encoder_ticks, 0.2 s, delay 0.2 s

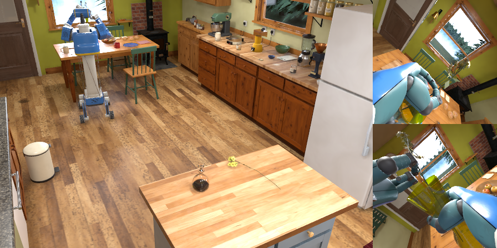R joints 55 33 -7 120 45 -77 110, 593 -39 363, 31 94 -18, 94 -32 -10, 2, tips 16 34 121, 22 57 122, 5 46 120. L joints 89 20 -22 96 30 -95 138, 620 -90 473, 53 -83 -16, -77 -55 32, 0, tips 17 -37 107, 19 -51 108, 7 -44 68. Torso joints 580. Base. Camera -4618 97 1276, 84 -27 -47, -31 -95 0
2669,2427,1965,3417,2556,1172,3295,2,16,34,121,22,57,122,5,46,120,3056,2275,1797,3136,2386,970,3615,0,17,-37,107,19,-51,108,7,-44,68,580,0,0,2048

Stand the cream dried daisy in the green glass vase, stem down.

2671,2427,1964,3413,2557,1171,3294,0,21,61,110,20,44,118,5,41,118,3054,2275,1797,3135,2386,971,3614,0,17,-38,106,19,-50,107,7,-44,68,580,0,0,2048
